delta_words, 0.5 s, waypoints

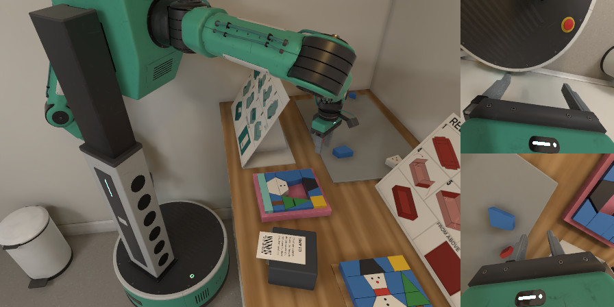R 285 663 827, -1 100 -1, -72 -1 -70, 42. L -520 1125 1123, 0 100 -1, -99 0 -11, 110. Base. Camera 1593, -3 63 77, 100 5 0

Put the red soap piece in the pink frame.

R right 32 down 3 away 108 ccw 20 L right 0 B500500500
